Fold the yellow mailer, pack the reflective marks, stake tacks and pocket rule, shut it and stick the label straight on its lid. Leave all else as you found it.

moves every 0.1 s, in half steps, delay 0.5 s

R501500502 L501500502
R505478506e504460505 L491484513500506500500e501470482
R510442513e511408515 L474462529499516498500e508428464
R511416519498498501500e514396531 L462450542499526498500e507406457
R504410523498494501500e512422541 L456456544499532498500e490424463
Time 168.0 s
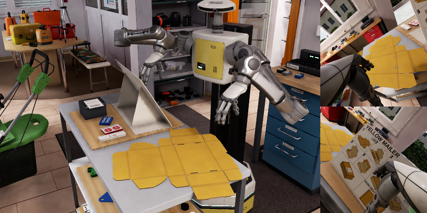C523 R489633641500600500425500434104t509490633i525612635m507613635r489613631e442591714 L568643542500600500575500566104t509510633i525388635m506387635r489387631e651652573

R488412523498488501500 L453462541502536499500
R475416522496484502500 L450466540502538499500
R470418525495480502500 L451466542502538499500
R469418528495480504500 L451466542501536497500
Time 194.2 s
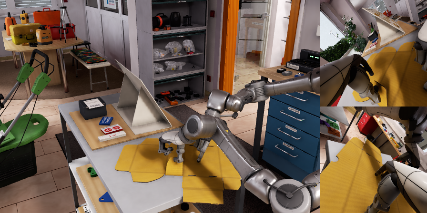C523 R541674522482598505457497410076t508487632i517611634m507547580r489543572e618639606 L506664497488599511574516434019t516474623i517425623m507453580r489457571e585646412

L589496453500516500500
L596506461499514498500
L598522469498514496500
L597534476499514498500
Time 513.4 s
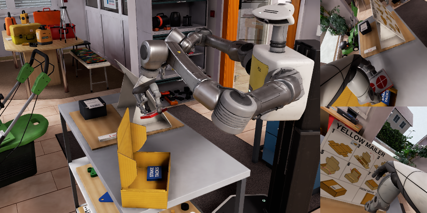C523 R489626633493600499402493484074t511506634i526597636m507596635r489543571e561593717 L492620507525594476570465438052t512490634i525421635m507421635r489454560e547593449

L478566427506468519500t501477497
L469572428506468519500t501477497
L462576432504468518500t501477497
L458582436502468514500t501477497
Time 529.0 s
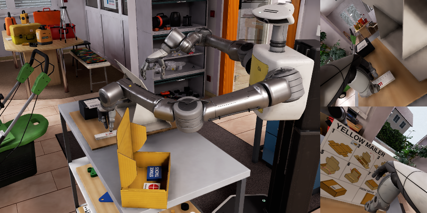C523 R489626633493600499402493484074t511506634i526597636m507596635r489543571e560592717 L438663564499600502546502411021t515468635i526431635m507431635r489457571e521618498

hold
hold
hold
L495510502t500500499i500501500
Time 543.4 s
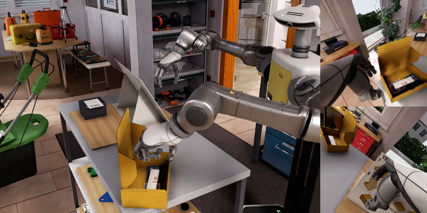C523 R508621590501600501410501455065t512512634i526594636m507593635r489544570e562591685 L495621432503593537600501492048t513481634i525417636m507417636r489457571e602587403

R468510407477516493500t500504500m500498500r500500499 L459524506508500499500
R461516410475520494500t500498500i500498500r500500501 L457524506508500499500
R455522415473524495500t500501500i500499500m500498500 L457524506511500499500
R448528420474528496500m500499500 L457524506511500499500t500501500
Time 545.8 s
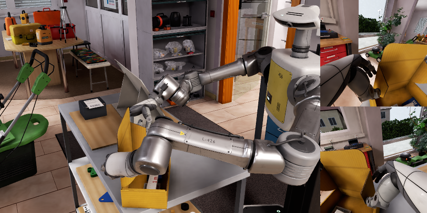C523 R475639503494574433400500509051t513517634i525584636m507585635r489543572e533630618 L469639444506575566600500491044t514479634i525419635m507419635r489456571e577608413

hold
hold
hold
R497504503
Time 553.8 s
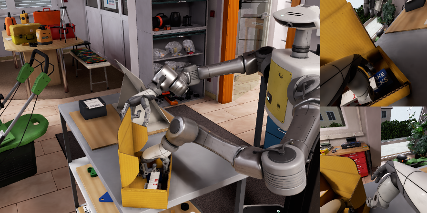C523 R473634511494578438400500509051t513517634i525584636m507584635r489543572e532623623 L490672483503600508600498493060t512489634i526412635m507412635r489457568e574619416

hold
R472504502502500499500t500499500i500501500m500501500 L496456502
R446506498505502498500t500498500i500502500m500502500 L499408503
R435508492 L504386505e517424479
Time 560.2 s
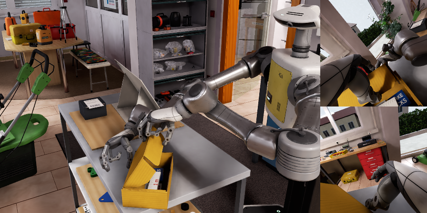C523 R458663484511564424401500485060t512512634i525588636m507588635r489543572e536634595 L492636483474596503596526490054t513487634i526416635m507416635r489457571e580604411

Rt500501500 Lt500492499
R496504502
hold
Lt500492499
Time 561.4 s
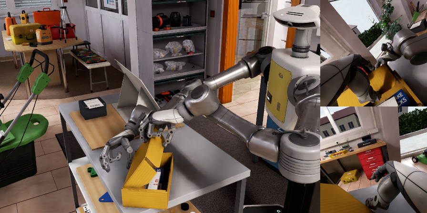C523 R458663484511564424401500486057t513515634i525588636m507588635r489543572e536634595 L493638483470595503595530489050t513484634i526418635m507418635r489457568e582606410

Rt499492500 L509538500502502514500t500492499
Rt499491500 L505524502498500490500t500493499
L501514502496500471500t499496499i499504499m500503500
Rt499491499 L503514501497500464500t499497500
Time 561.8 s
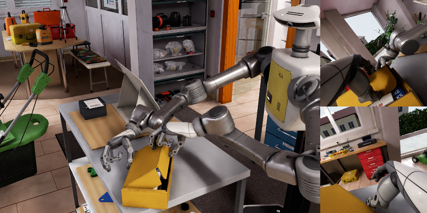C523 R459663484511564424401500485054t513517634i525588636m507588635r489543572e536635595 L499646482450586506586550490049t513485634i526419635m507420635r489457568e594620406

Rt498490499 L504518500496500462500t499500500i500504500m500504500
L504524500494500463500t500502500i500502500m500502500
Rt498489499 L506532499494500463500t499504500i500501500m500503500
Rt498488499 L509542500497500464500m500504500
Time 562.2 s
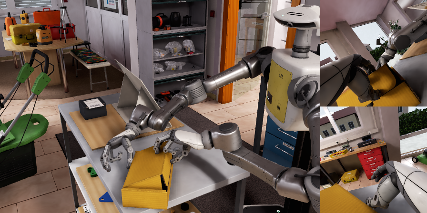C523 R459663484511564424401500485055t513517634i525588636m507588635r489543572e536635595 L502651481441580507580559490049t513481634i526416635m507416634r489457568e600628406

Rt498487500 L508554499498498466500t499503501i500504501m500506501
Rt498485500 L506564499497500469500t500503500m500508501
Rt497484500 L506570499496500471500i500510501m499512502
Rt498484499 L504570500496500473500i500514501m499517502
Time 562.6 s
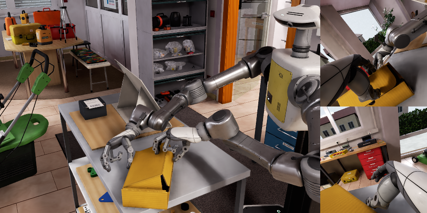C523 R459663484511564424401500486055t513517634i525588636m507588635r489543572e536635595 L504650481459591505591541488053t514479633i526411635m508409634r489457568e594616405

R493508499 L492506501500500500500t499506500i499514502m499516503r500500502
Rt497483498 Li499516502m499518504
R496504502t499491499 L493510503i499512501m499514501r500500503
Rt500503500 Lm500505501
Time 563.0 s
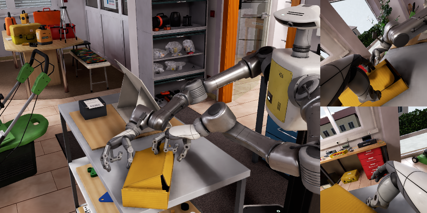C523 R459663484511564424401500486055t513517634i525588636m507588635r489543572e536634595 L506650481471596504595529488067t513483634i526401634m508399633r489457568e592611405

Rt501506500 Li500497500m500502501
Rt501508500 Li500494499m500500501
Rt501507500 Li500493499m500499499
Li500496500m500498499
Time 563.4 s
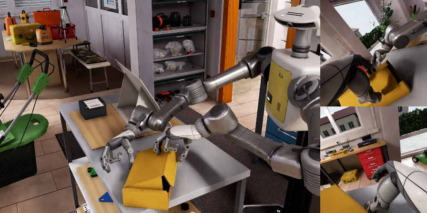C523 R458664484511564424401500485067t511504634i525588636m507588635r489543572e536635594 L505650480468595504594533489061t512488634i526412636m507411635r489457569e594612405

Lm500497498
Lm500496499
hold
hold
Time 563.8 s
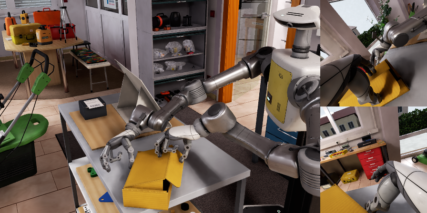C523 R459663484511564424401500486063t512508633i525588636m507588635r489543572e536635595 L506650481471596504595529488062t512490634i526412636m507413637r489457571e592611405

Lt500499501
L494498505500500496500t500498500i500502499m500502500
L487486506499502487500t500495500i500501500
L481476506496504482500t501488499i500504500m500505499r500500498
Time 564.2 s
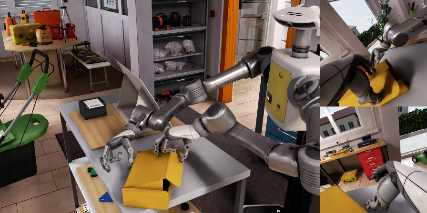C523 R458664484511564424401500486059t512513634i525588636m507588635r489543572e536635595 L506651481472596504595529488065t512490634i526408636m507410635r489457571e592611405

L478472505496504482500t501478498i499509500m500509499r500500497
L477472506497502484500t501478497i499510499m500510498r500500497
L477472506499500487500t500487498m500509499r500500497
L481478506499500492500t499496500i500504500m500505500r500500497
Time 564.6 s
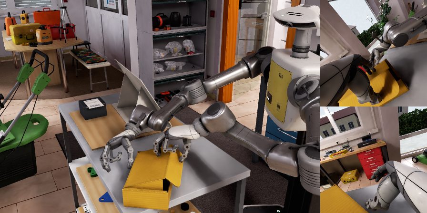C523 R458663484511564424401500486059t512513634i525588636m507588635r489543572e536635595 L506650481473596504595528488065t512490634i526409635m507408635r489457571e591610405

L489490505t498498500r500499497
Lt498497500i501502500m500503500
Lt499495499i500503500m500503500
Lt498495499r500499498
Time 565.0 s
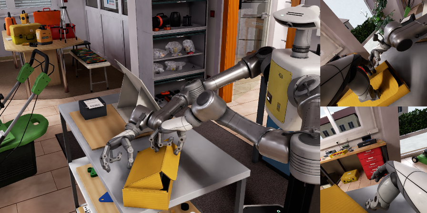C523 R458664484511564424401500486059t512513634i525588636m507588635r489543572e536635595 L503644481485599502598515485047t514478634i525415635m507414635r489457569e585603408

Lt498497499i500501500r500499499
R501502502 L495506502501500502500t499498500m500501500
R509500505500502500500 L492508501501500508500t500499500m500500499r500501501
R511498506500504500500 L492508501502498514500t500499500i500499500m500499500
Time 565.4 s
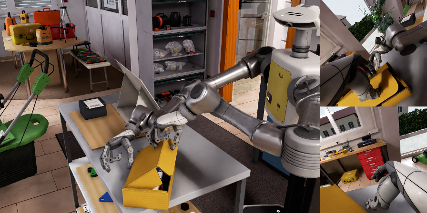C523 R458664484511564424401500486059t512513634i525588636m507588635r489543572e536635595 L501641482489599501598511485044t514478634i525418635m507418635r489456565e582601409

R508500503 L492510501504498518500
L494512501505500520500t500499500i500502500m500502501r500501507
Rt499496501 L496514500504500524500t500493499m500502500r500501506
R500504500 L497516499504500529500t501491499i500503500r500500503
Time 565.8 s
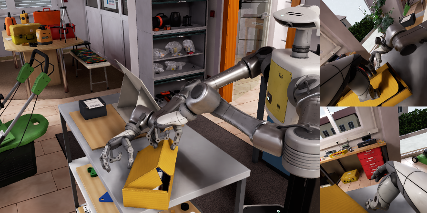C523 R459663484511564424401500486059t512513634i525588636m507588635r489543572e536635595 L501641482488599502598512485043t514479634i525419635m507419635r489455564e583601409

Rt499495501 L500520500504500533500t501491499e563536478
Rt499495500 L500522500505500531500t500493500e560534482
Lt500495500r500500499
Rt499495499 L495510502501500506500t500495500
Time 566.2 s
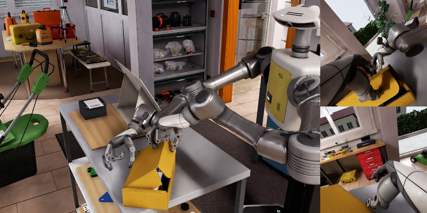C523 R460663485509564424401500487055t513516634i525588636m507588635r489543572e537637597 L499642482477597504596524486046t513481634i525419635m507419635r489456566e586605408

Rt499494499 Lt500496499r500500499
Lt500496499
Lt500496499
Rt499493500 Lt500496500
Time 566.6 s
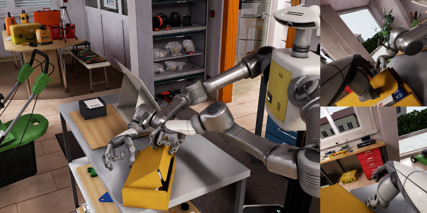C523 R460663485509564424401500487056t513515635i525588636m507588635r489543572e537637597 L500644481457590507589544487040t514477633i525422635m507420635r489456569e593614405

Lt500496500
Rt499493499 Lt500496500
Rt499493499 Lt500496500
Rt499492499 Lt500496500
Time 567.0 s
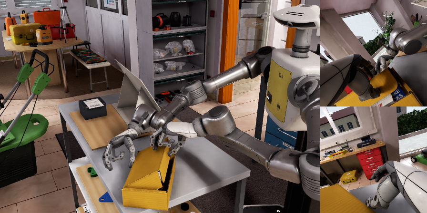C523 R460663485510564424401500487056t513515634i525588636m507588635r489543572e537637597 L500645481455589507588546487039t514476633i525422635m507420635r489456568e594615405

Lt500496500
Lt500496499
Rt499492500 Lt500496499
Rt499492500 Lt500496499
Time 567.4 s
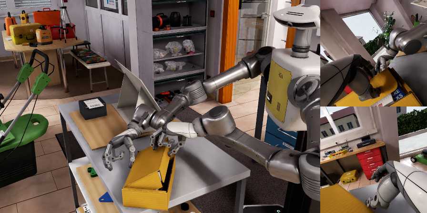C523 R460663485510564424401500487057t513515634i525588636m507588635r489543572e537637597 L500645481455589507588546487039t514476634i525422635m507420635r489456568e594615405

Lt500497500
Lt500497500
Rt499493500 Lt500497500
Lt500496500
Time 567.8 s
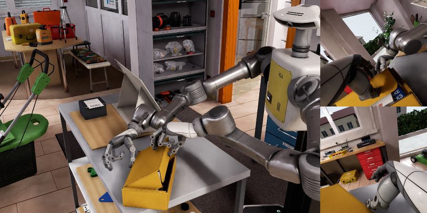C523 R460663485510564424401500487057t513514634i525588636m507588635r489543572e537637597 L500645481455589507588546487039t514476634i525422635m507420635r489456568e594615405

Lt500496500
Lt500496500
Lt500496499
Rt499495499 L496508502501500502500t500496499r500500499
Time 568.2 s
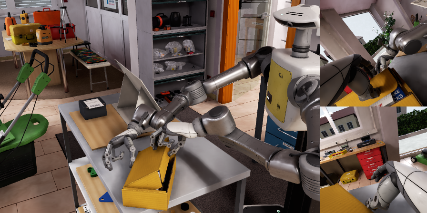C523 R460663485510564424401500487059t512513634i525588636m507588635r489543572e537637597 L500645481455589507588546487039t514476634i525422635m507420635r489456568e594615405

L500522500501502508500t500496499
L505534498501502513500t500497500
L508542499501502513500t500497500
L506536499502502510500t500497500
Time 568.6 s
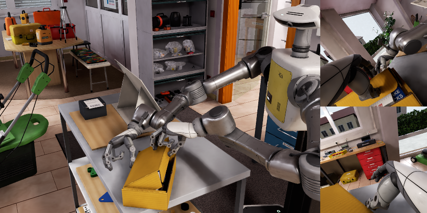C523 R460663485510564424401500487059t512512634i525588636m507588635r489543572e537637597 L500645481455589507588546487039t514476634i525422635m507420635r489456568e594615405

L500522500t500497500
Rt499496500 Lt500498500
Lt500497500
Lt500497500
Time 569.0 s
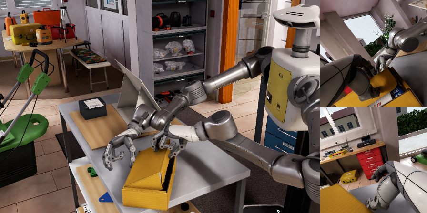C523 R460663485510564424401500487059t512513634i525588636m507588635r489543572e537637597 L501648481451587508586550486038t514475633i525422635m507420635r489456567e597619405

Rt499497500 L496506502499500498500t500497500
L500508500497500493500t500499500r500500502
L504510498496502486500t499503500i500498500m500499500r500500503
Rt500498500 L505508498496502482500t499504500i500498500m500498501r500500504
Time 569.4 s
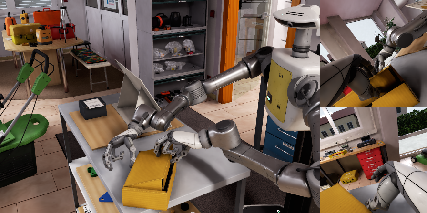C523 R460663485510564424401500487060t512512634i525588636m507588635r489543572e537637597 L502652481447584509583554486038t514475634i525422635m507420635r489456567e600623404

L505508498497502479500t499504500i500498500
L506508499496500477500t499505500i500497500m500498500
Rt500500501 L506508499496500476500m500499500
Rt500501500 L507514501495500474500t499504500i500496500m500498499
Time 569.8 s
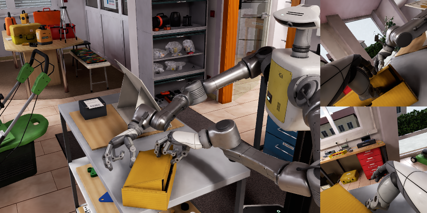C523 R460663485510564424401500487060t512512634i525588636m507588635r489543572e537637597 L503653481449586509585551485039t514476634i525421635m507420635r489456567e600622404

L507518501495500474500t500502500i500499500
Rt500502500 L507522501496498476500t499503500i500497500m500499499
Rt500502500 L505520502497498479500
L503514503m500501500
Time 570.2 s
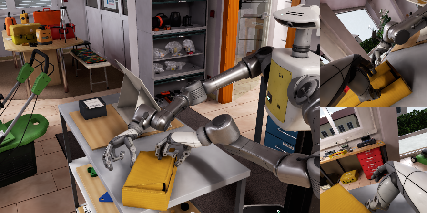C523 R461663485510564424401500487061t512511634i525588636m507588635r489543572e537637597 L505654480462592507591539483048t513481634i526417635m507415636r489456571e598615403

hold
L496504502499500498500
Lm500503500
hold
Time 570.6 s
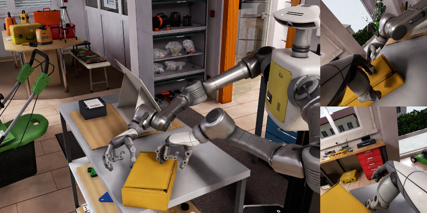C523 R461663485510564424401500487060t512512634i525588636m507588635r489543572e537637597 L508657479479598504596521482056t513484634i526414635m507411635r489456571e594609404

R491490509503502501500t500501500 L495490498t500501500
R479456523512508501500 L488456488504500498500m500502501
R475424536518512501500t500500499 L479438472509498496500t499503500i500497500m500497501
R489406538521510502500t500505500i500497500m500497500r500500499e474426505 L467458451514496492500t499503500m500496500
